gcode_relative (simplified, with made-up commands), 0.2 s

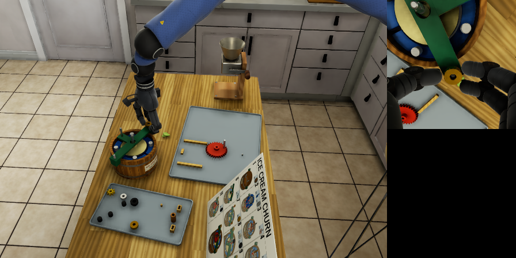R 918 -252 116, 0 1 -100, 67 -75 0, 26, tips 0 -25 159, 15 23 160, -15 23 160. Base. Camera 581 627 947, 14 -73 -67, -98 -20 1

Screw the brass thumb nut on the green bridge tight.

G91 G1 X-0.1 Y0.4 Z0.2 A0.0 B0.0 C-0.5 S16.3
M100 (thumb) 0.0 5.9 0.0
M100 (index) 0.0 -5.1 0.1
M100 (middle) 0.0 -4.9 -0.1
